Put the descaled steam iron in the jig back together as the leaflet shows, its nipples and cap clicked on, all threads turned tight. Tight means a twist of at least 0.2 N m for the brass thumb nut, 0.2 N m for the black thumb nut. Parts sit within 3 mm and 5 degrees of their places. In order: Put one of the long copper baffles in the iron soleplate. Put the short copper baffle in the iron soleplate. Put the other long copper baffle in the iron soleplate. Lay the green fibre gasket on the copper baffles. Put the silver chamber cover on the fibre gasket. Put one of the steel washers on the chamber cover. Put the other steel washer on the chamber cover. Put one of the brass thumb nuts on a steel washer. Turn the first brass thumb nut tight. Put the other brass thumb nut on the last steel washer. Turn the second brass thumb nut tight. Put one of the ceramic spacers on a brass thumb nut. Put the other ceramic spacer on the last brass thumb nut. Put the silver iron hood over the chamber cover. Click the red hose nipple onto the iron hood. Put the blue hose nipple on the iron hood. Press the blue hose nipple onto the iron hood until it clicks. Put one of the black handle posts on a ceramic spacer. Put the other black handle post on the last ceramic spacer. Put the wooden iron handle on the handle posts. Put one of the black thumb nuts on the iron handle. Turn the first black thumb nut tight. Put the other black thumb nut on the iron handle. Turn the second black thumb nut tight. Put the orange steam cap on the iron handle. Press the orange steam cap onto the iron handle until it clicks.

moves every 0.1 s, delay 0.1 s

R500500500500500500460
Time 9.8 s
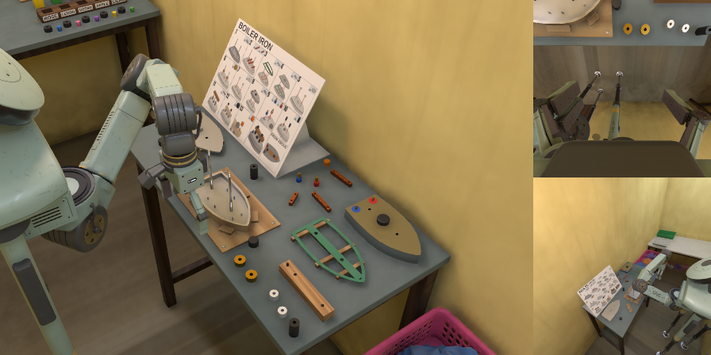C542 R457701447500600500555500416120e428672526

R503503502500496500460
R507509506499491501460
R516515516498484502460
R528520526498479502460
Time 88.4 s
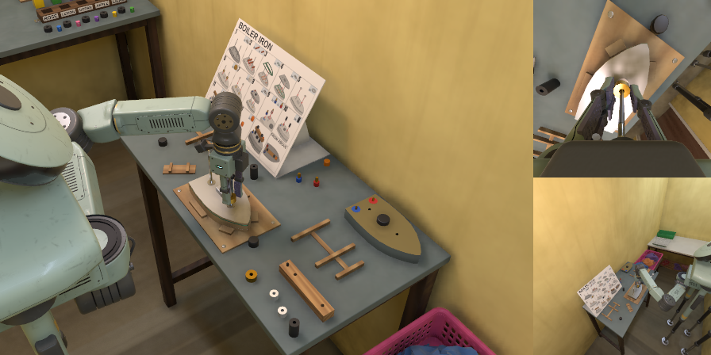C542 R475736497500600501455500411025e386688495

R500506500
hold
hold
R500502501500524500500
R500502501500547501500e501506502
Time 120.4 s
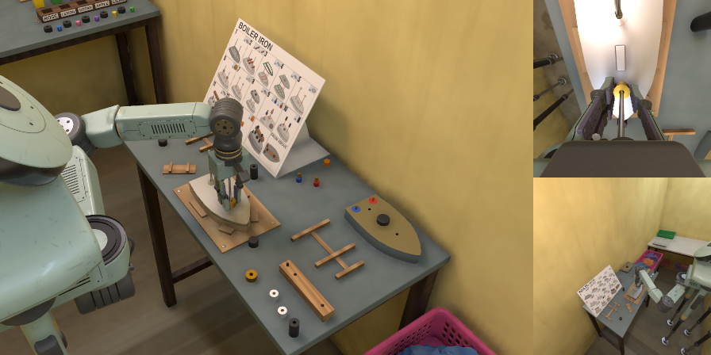C542 R475739497499600501591500541025e386693496

R500499501500526500500
hold
hold
R501500502501519500500
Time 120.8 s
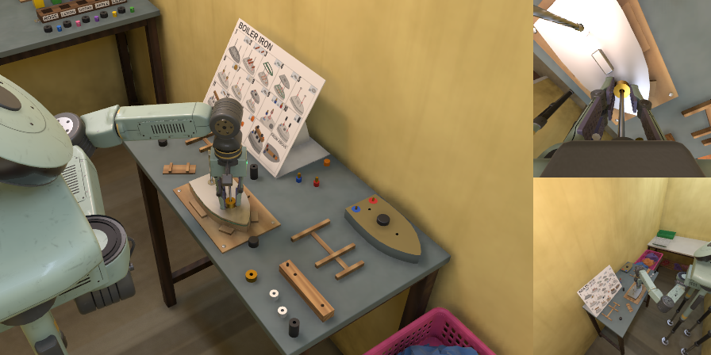C542 R475739497499600500600501500025e386692496

R501500502501537500500e500499500
R501500502500547500500e498493498
R500500501500546500500
R500499501500530500500
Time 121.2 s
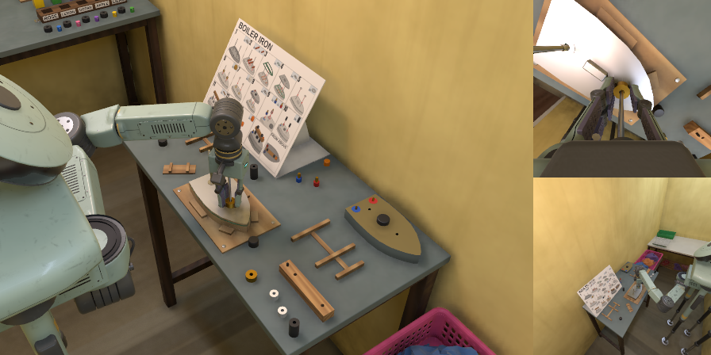C542 R475739497499600500592501460025e386692496

hold
hold
hold
R500500501501517500500
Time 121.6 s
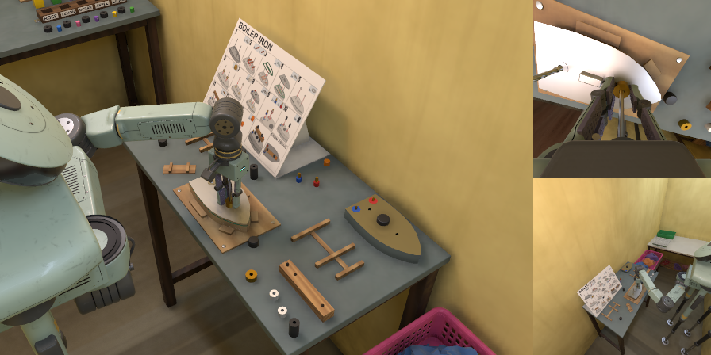C542 R475739497499600500579500438024e386693496

R500500501501534500500
R501500501500544500500
R501500501500542500500
R500500501500528500500
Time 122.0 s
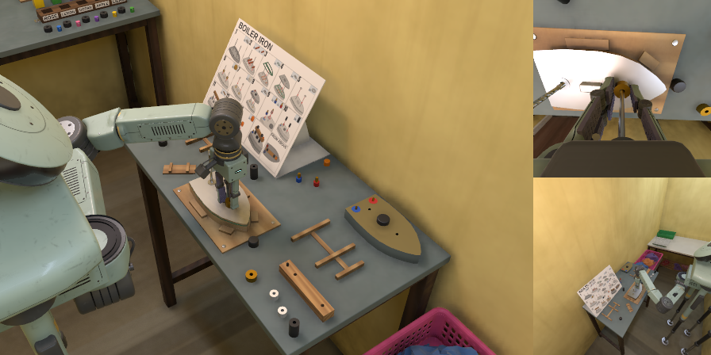C542 R475739497499600500551501414025e387696497

hold
hold
hold
R500500501501501500510
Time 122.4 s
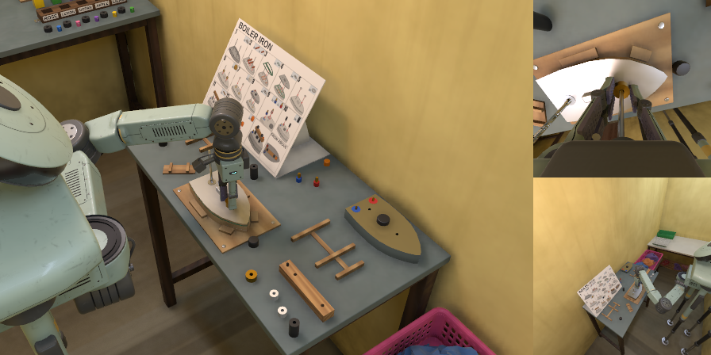C542 R475739497500600500529500404025e387698498

R500500501501501500507
R500500501500500500500
hold
hold
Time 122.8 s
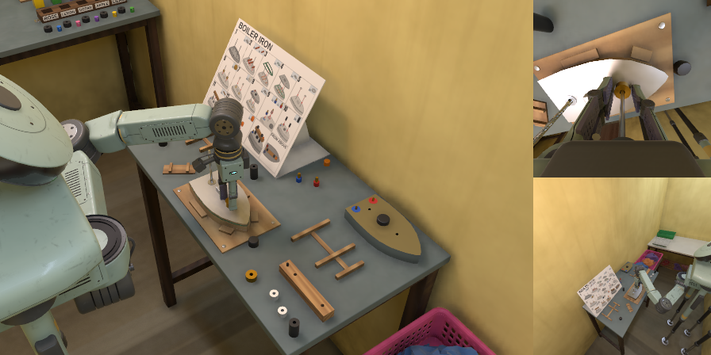C542 R475739497500600500529501404032e387698498

hold
R500488499e498482496
R500473499e499468493
R500455500e502463492
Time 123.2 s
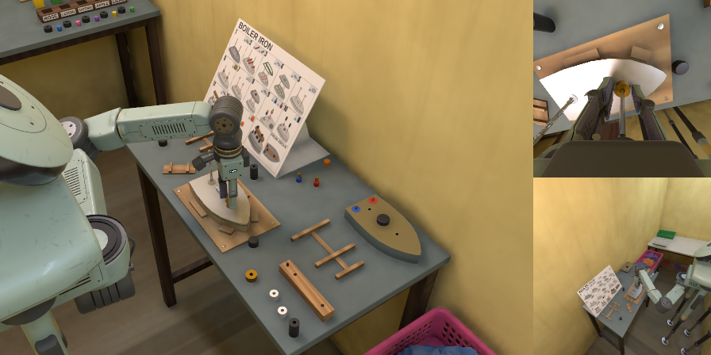C542 R475736497500600500529501404032e387696497

R500445500e506468493
R501445499500499500500e508471493
R501455496500497500500
R504472485500490500500
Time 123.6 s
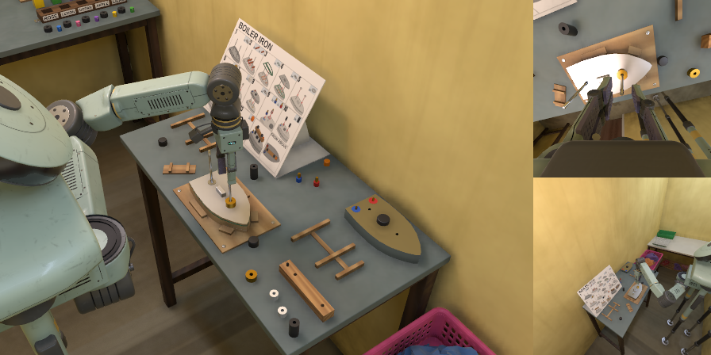C542 R475713497500600501530501405032e389680493

R508488471500484500500
R513506456500479500500e510489499
R516519447500476500500e512489499
R516529444499476500500e516492501
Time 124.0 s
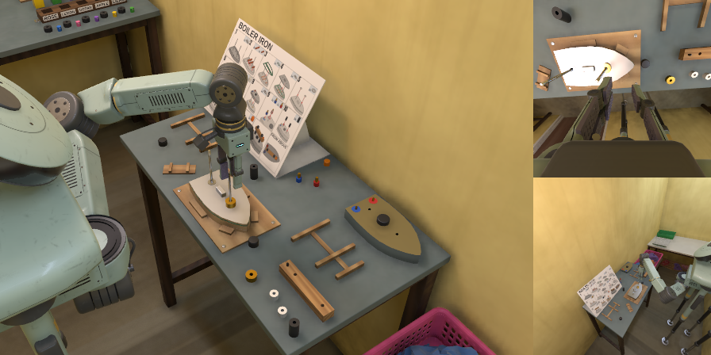C542 R480713481500600501555501416032e393674492

R515534443499477500500e523503508
R515537445499478499500e530511512
R515539448499478499500e536518515
R513538455499479500500e535513511
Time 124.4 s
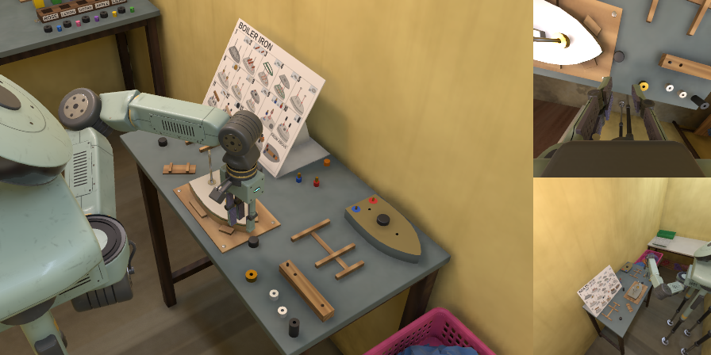C542 R485726461499600501576501435032e401675494

R510532465499483500500e530512508
R506526477500487499500e523517508
R504518487500491499500e513515507
R502510495499495499500
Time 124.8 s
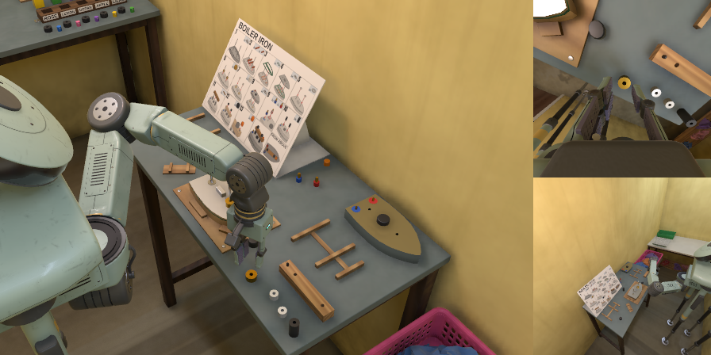C542 R489739447499600501589501455032e415682499

hold
hold
R500500500500500500500
hold
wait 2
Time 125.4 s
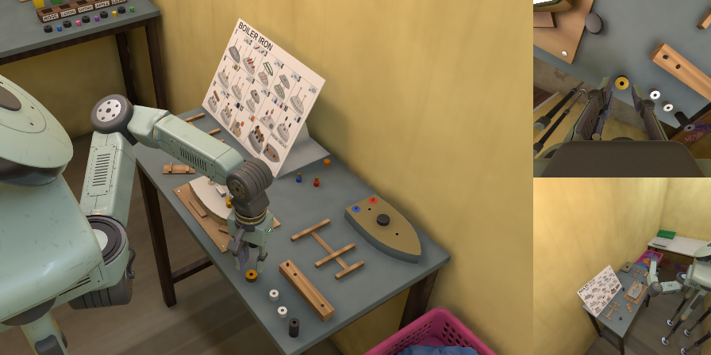C542 R489740447500600500590500457032e415682499

R499510500500500500511
R499520500
R499523500
R500518500
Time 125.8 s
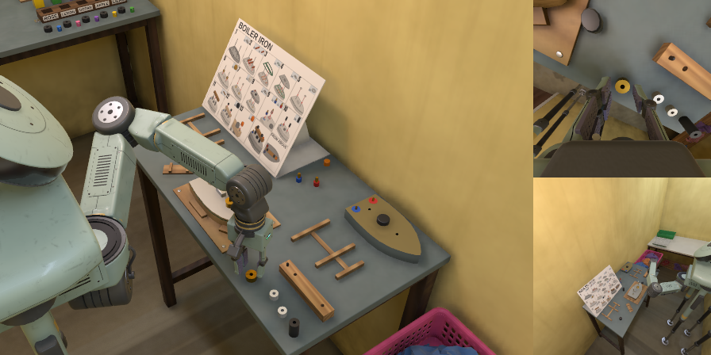C542 R489745447500600500590500457039e415684500

R500510500
hold
hold
R500500499500500500480
hold
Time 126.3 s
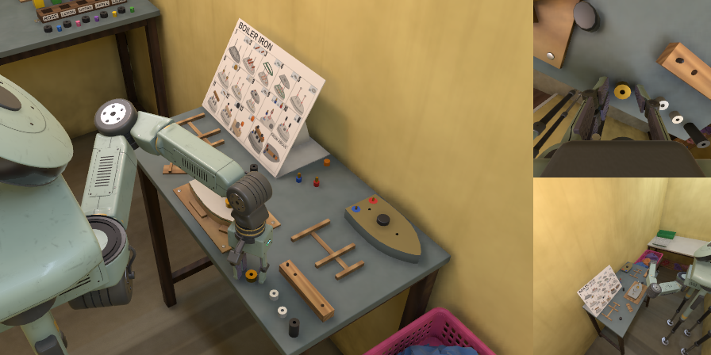C542 R489749447500600500590500457043e416686500

R500500500
hold
hold
hold
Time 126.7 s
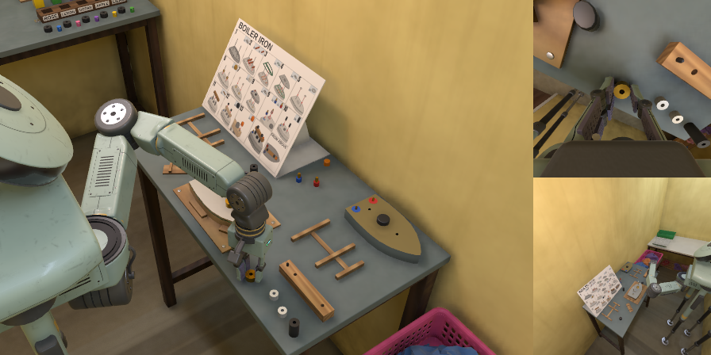C542 R489749447500600500590500457025e416686500

hold
R500500500500500500497
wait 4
R500493500500499500500
R499486502500496500500
R492480508500489500500
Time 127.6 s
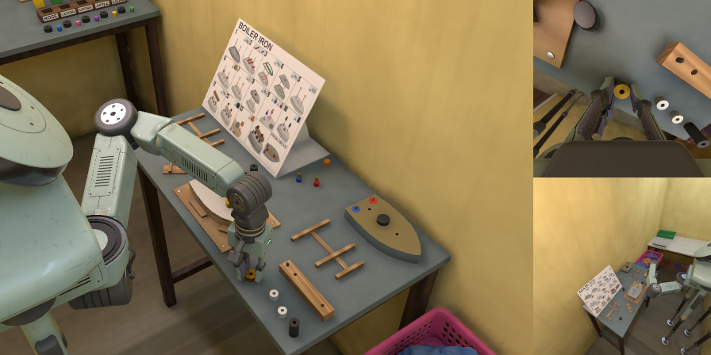C542 R489748447500600500590500457025e416686500

R484478517500482500500
R477474527500476500500
R473472535500474500500
R471471541500473500500
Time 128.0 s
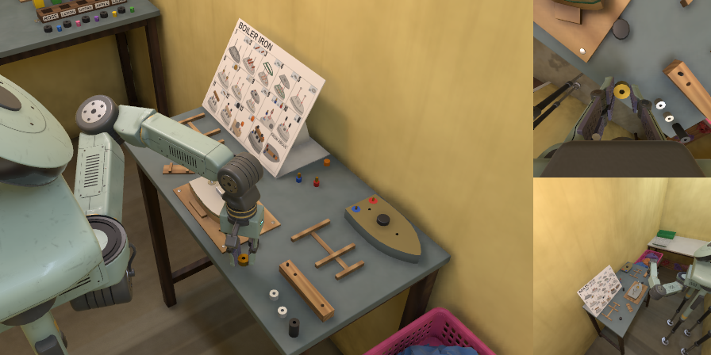C542 R482738455500600500599500483025e399681497

R472471544500473501500
R475472546500474501500
R477472548501474501500e468488481
R480473549501474500500e474487482
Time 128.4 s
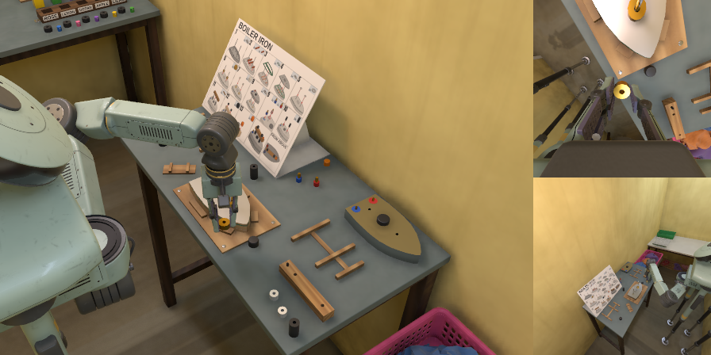C542 R472727471500600500599500516025e385679491

R482473548501475500500e483487485
R485474550500474500500e491494492
R487474552501473501500e498497497
R490475551501473501500e505498501
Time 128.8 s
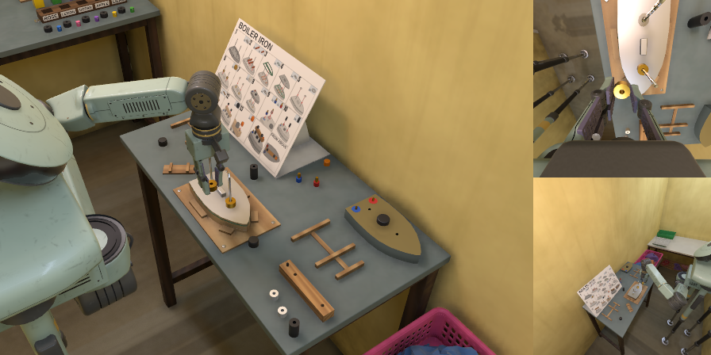C542 R464716491500600500586500551025e376675485

R494476549501474500500e510499505
R497480543501476500500e513501508
R499485536501478500500e513500507
R501491523501483500500e510498504
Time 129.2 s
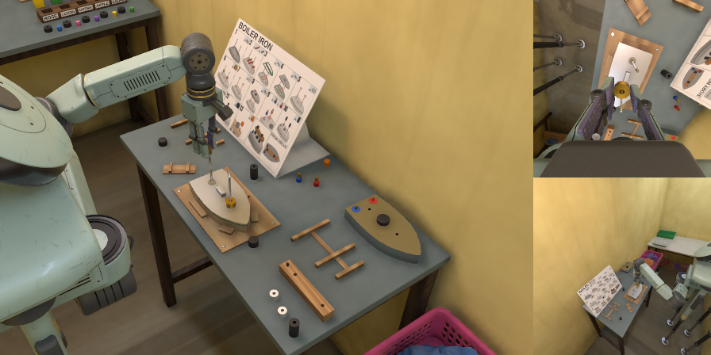C542 R461706511500600500561500579025e380675487

R501494513501487500500e507501504
R501497506501493500500e505503504
R501500502
hold
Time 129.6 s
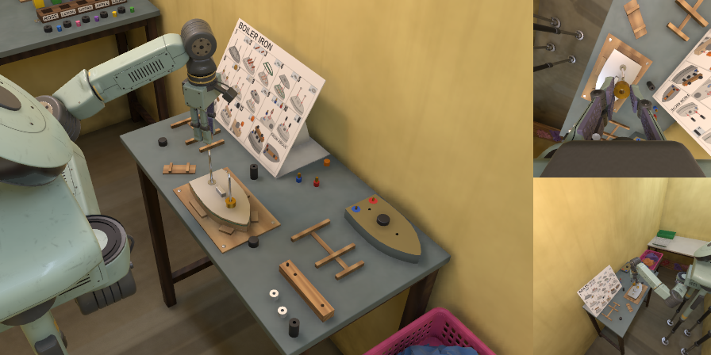C542 R461703518500600500545500589025e383676489

hold
hold
hold
hold
R500511500
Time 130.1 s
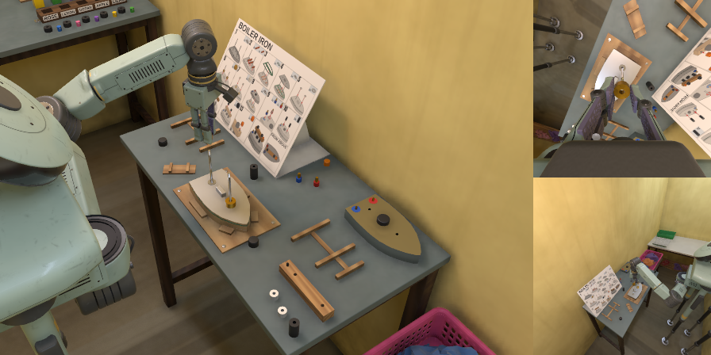C542 R461703518500600501545499589025e383676489

R501521500
R500525500
R500522500
R499524500
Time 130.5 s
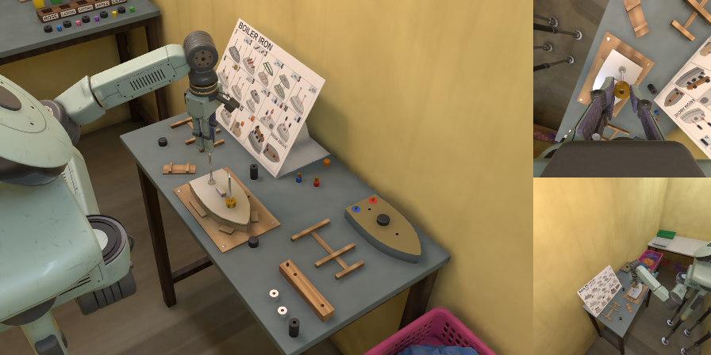C542 R461712518500600501545499589025e381680490

R500530501
R500539501
R500544500e492506498
R500540500e493502497
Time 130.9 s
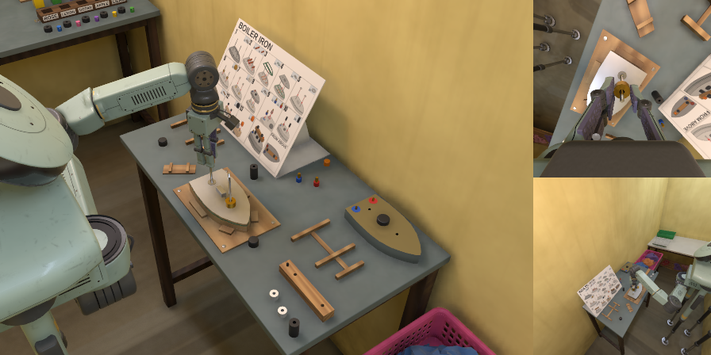C542 R462727518500600501545500589025e378686491

R500531500e495502498
R500522500e497508501
R499515500
R500507500
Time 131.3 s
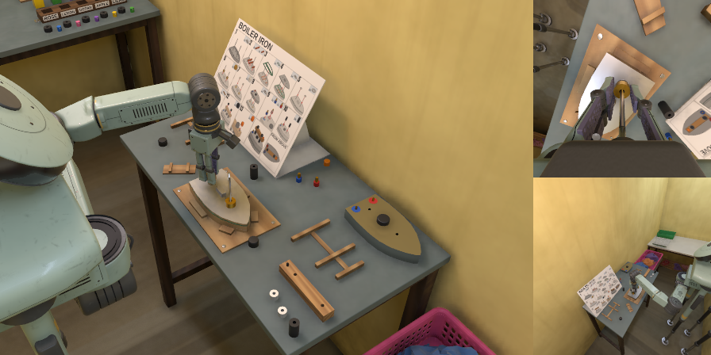C542 R462738518500600501545499589025e376688490

hold
R500500500
hold
R500500500500503500500
R500500500500520501500
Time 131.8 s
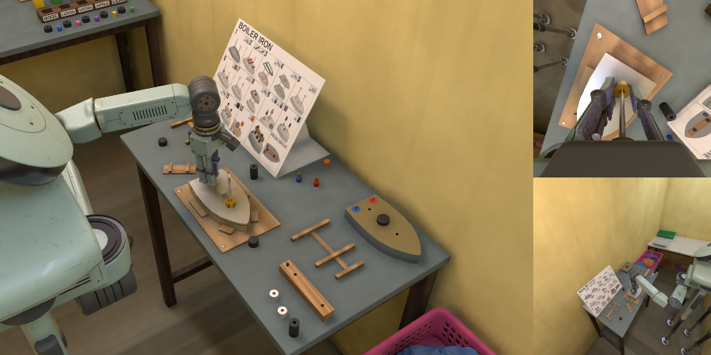C542 R462738518500600501545499589025e376688490

R500500500500539501500
R500500500500550500500
R500500500500552500500e501510503
R500500500500552500500e500497499
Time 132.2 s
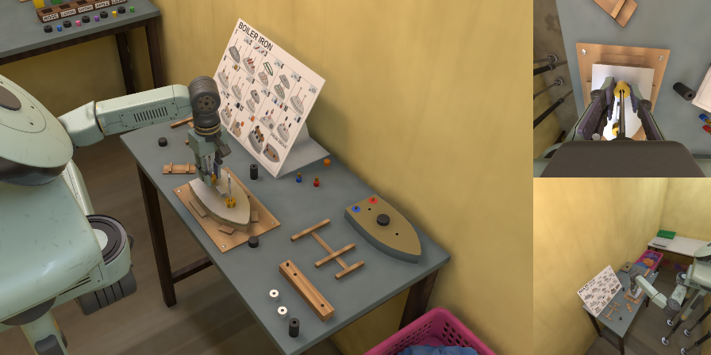C542 R462738518500600501585500553025e376692492

R500500501500553501500
R500500501500552501500
R500500501500552500500e500500500
R500500501500552500500e499494498
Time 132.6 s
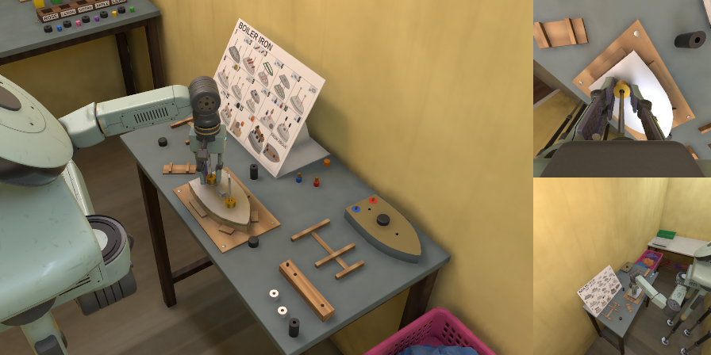C542 R462738518500600501598500481025e377693492

R500500501500552501500
R500500501500553501500
R500500501500548500500
R500500501500532500500
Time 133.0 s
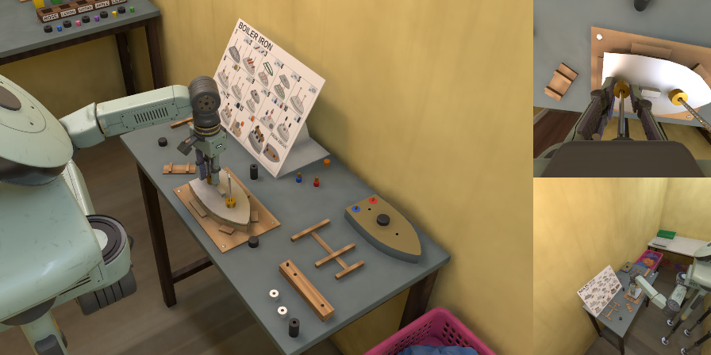C542 R461738518500600500553500415025e377695493

R500500501500513500500
hold
hold
R501500500500500500506
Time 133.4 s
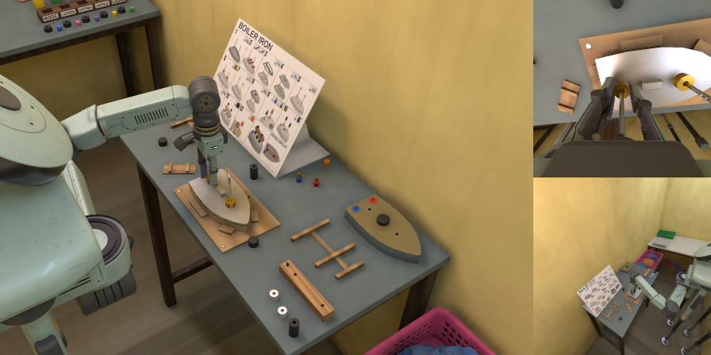C542 R461738518500600500543500410025e377696493

hold
hold
hold
R500500500500495500500
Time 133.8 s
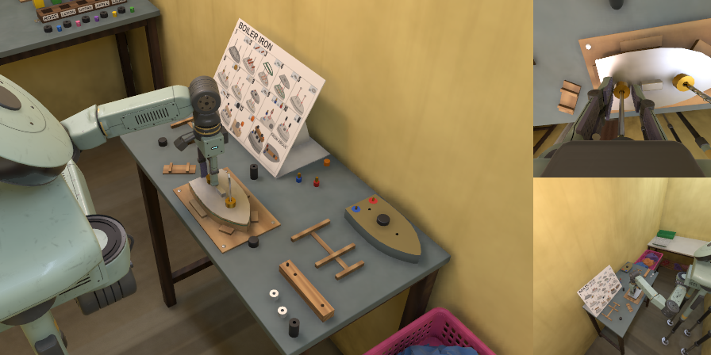C542 R462738518500600500543500410031e377696493

R500499500500475500500
R499499500501453500500
R499499500501441500500e497482494
R500499500500439499500
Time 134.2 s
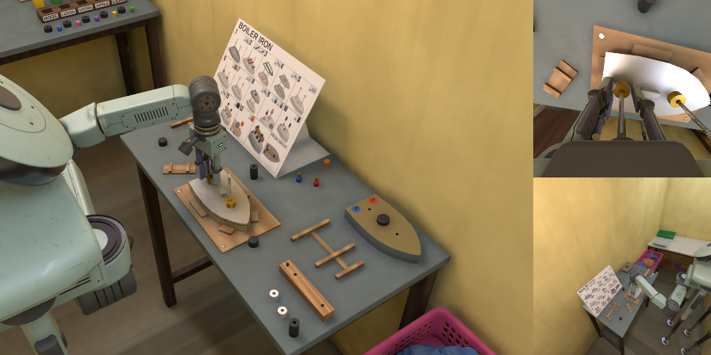C542 R461738518499600501577501436031e377693492

R500499501500437499500
R500500501500438500500
R500500500500439500500
R500500500500439499500
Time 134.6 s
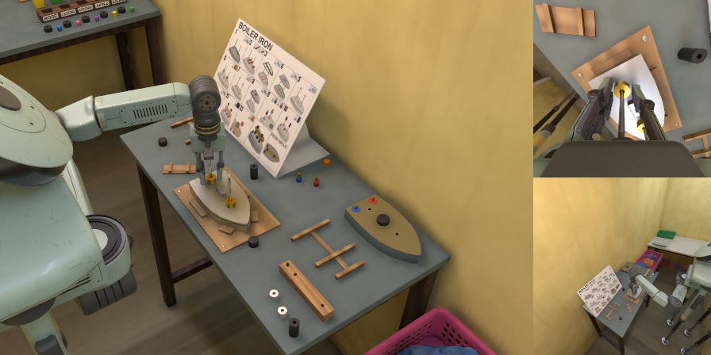C542 R462738518499600500598501519031e376686490

R500500500501438499500e500487495
R500500500501442500500e499496498
R500500500500462500500
R500500500500486500500
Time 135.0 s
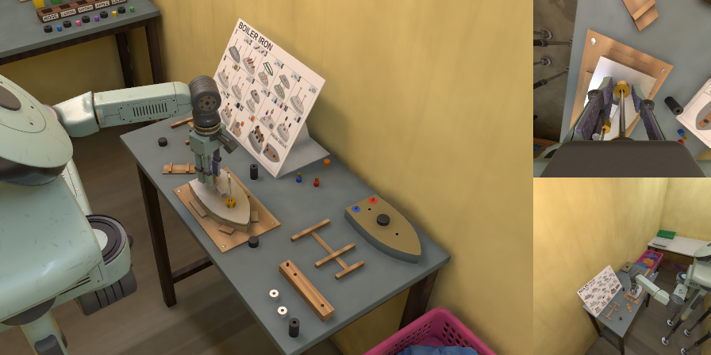C542 R462738518499600501549500587031e377681488

R500500500500498500500
R500500500
R500500500500500500492
hold
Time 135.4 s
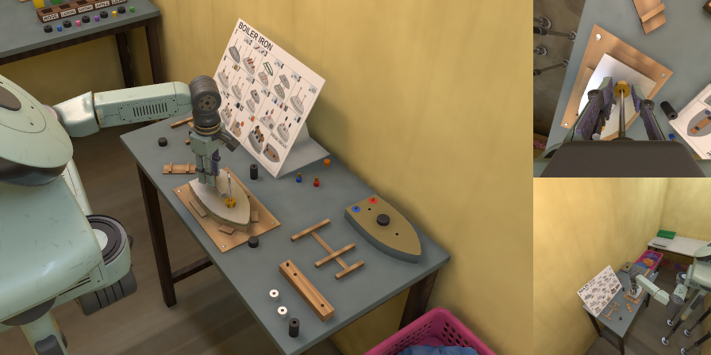C542 R462738518499600501547500588029e377681488

hold
hold
R500500501500504500500
R500500501500525500496
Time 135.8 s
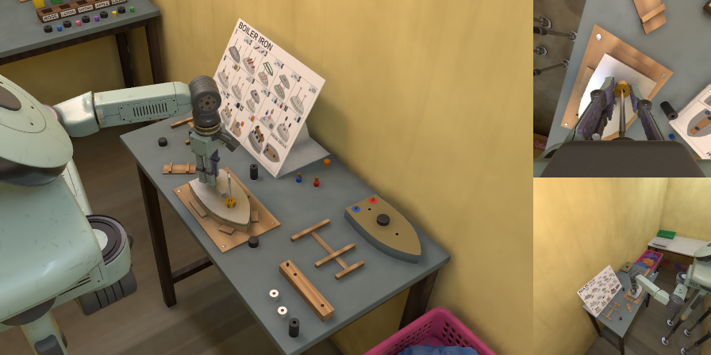C542 R461738518499600501549500587025e377681488

R500500500500547500500
R500500500500559500500
R500500500499562500500
R500500500499562500500
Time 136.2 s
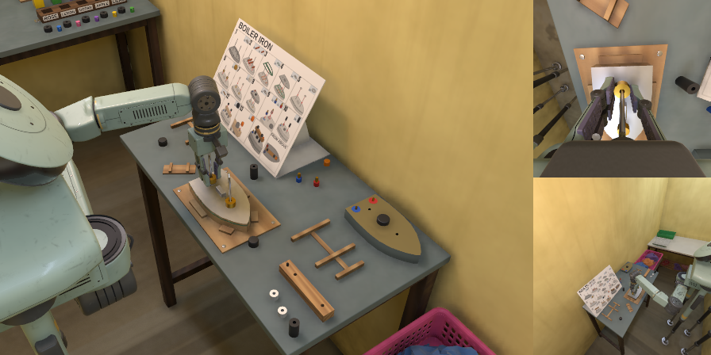C542 R461738518500600501595500531025e376688491

R500500500500562501500
R500500500500562501500e501505502
R500500500500563500500e500497499
R500500500500563500500
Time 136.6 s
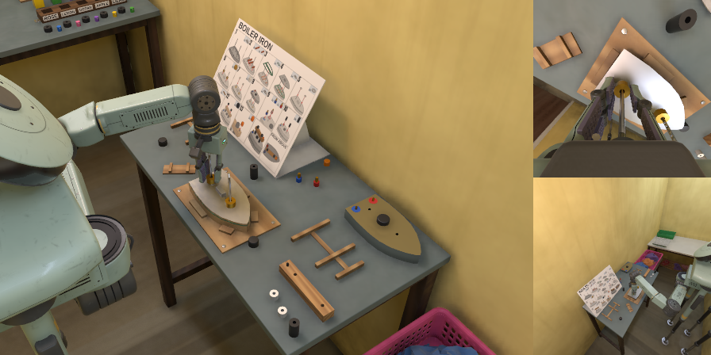C542 R461738518500600500590500456025e376692492

R500500500500559501500
R500500500500538501500
hold
hold
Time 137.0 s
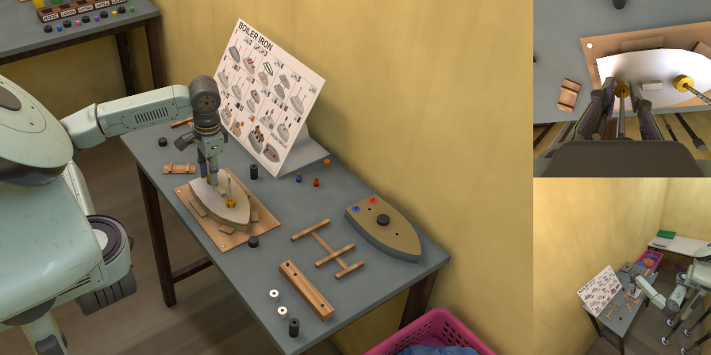C542 R461738518499600500543501410025e377694492

R500500500500500500500
hold
R500500500500500500510
R500500500500500500506
hold
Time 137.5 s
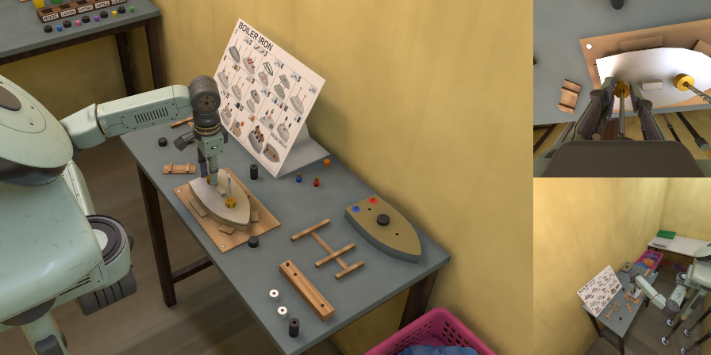C542 R461738518499600500543501410029e377694492

hold
R500500500500496500500
R500500500500475500500
R500500500500453500500
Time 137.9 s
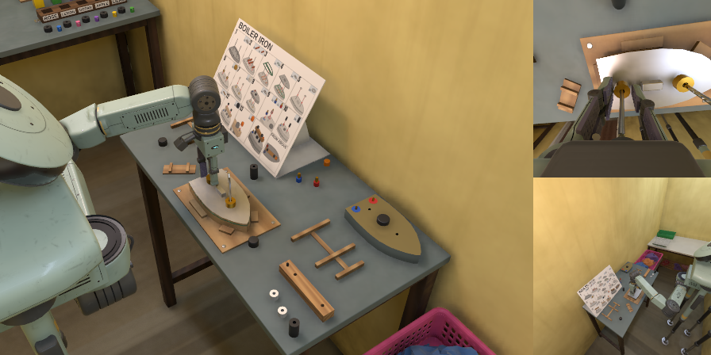C542 R462738518499600500548501412031e377694492

R500500500500441499500
R500500500501439499500e499481494
R500499500501438500500
R500499500500438500500
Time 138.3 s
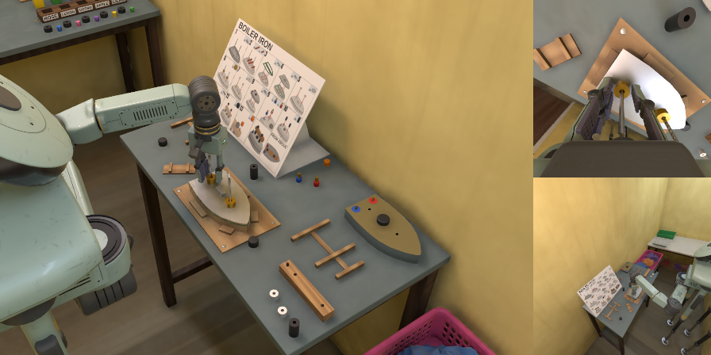C542 R461738518499600501597501475031e376689491

R500500500500438499500
R500501501500438499500
R500500500500438499500e501494498
R500500500500442500500
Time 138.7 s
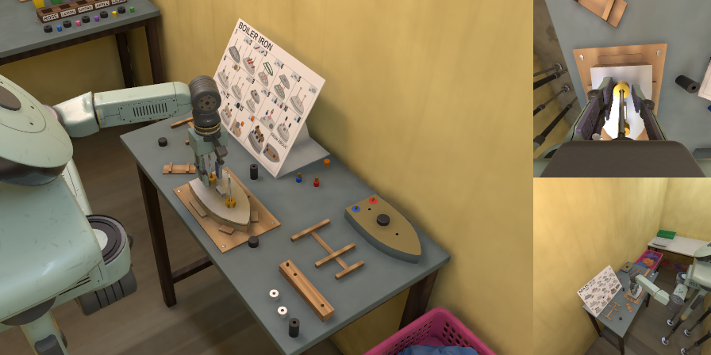C542 R462738518499600500581500558031e377681488

R500500500500462500500e500498499
R500499500500484500500
hold
hold
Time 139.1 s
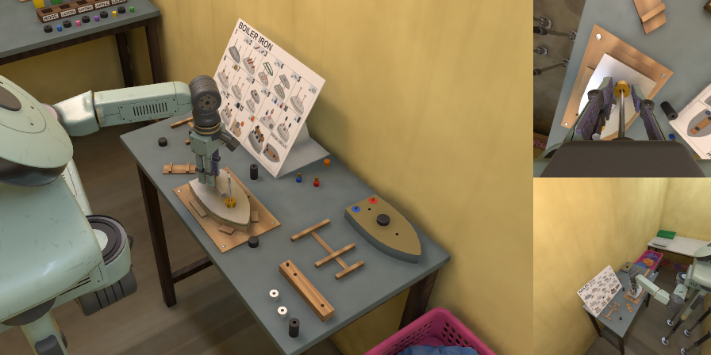C542 R462738518500600500547500588031e377680488

R500500500500501500492
hold
hold
hold
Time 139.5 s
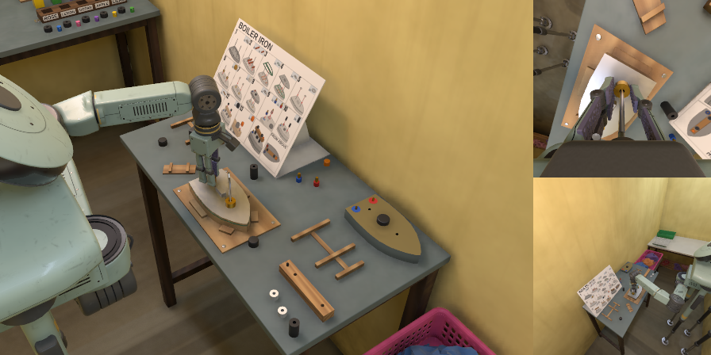C542 R462738518499600500548500588026e377680488

hold
R500500500500500500496
R500500500500504500500
R500500500500524500500
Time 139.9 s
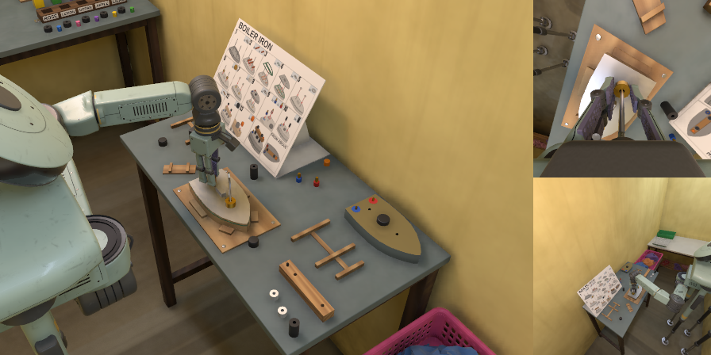C542 R462738518500600500548500588025e377680488

R500500500500546500500
R500500500500559500500
R500500500500561500500
R500500500500562500500
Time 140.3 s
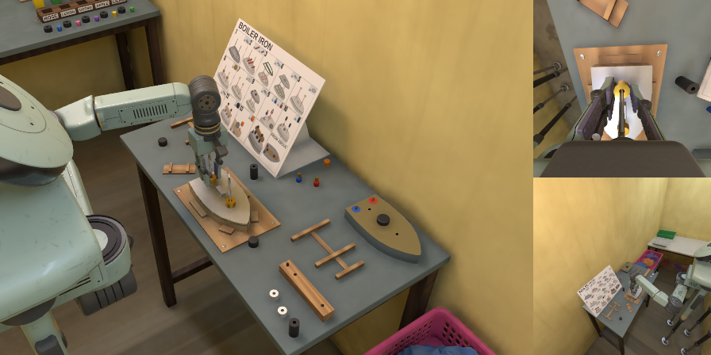C542 R462738518500600500591500541025e376685490

R500500500500562500500
R500500500500562501500
R500500500500563501500
R500500500500562500500
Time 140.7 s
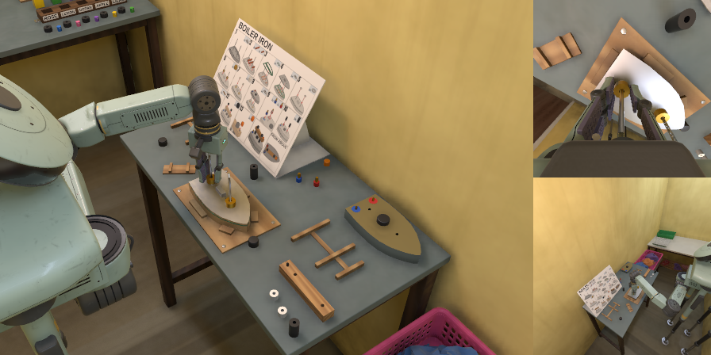C542 R462738518499600501590501456025e377693492

R500500500500558500500
R500500500500537500500
hold
R500500500500503500500
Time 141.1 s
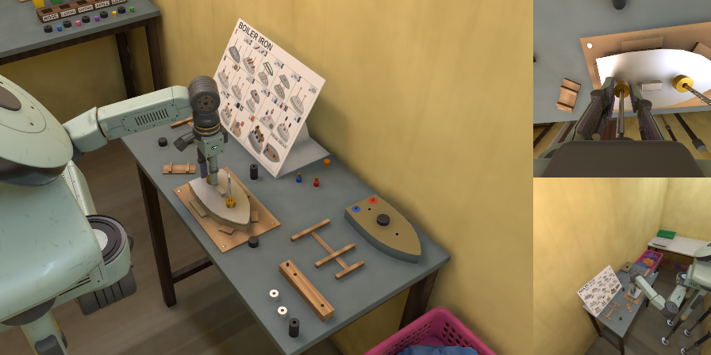C542 R462738518500600501543501410025e377698493

hold
hold
R500500500500500500510
R500500500500500500506
hold
